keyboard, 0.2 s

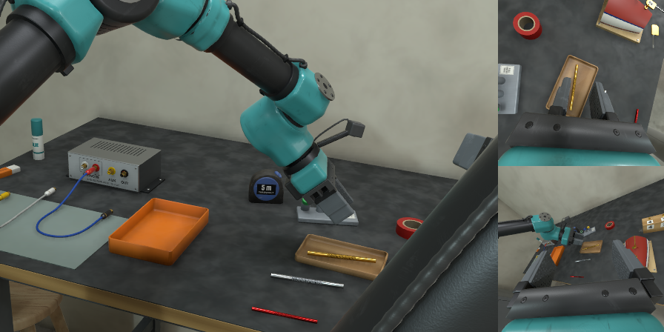R 308 239 636, -11 18 98, 93 37 4, 94. L 184 436 926, 68 73 -8, -13 1 -99, 34. Camera 1343, 2 37 93, 100 -7 0

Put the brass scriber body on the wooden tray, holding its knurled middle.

L> a18 r25 s10
